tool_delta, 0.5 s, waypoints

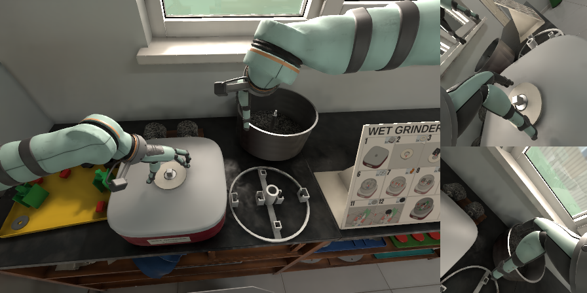R 58 289 361, 0 100 -1, -8 1 100, 81, tips 13 -10 103, 18 89 104, 3 90 105. L -128 430 282, 2 100 4, -87 4 -50, 81, tips 13 17 100, 17 -89 104, 3 -94 103. Base. Camera 559, 1 75 66, 100 -1 0

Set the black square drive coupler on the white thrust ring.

R500499499 L500500489500500500500t500497501i500496498m500501501 B500500500
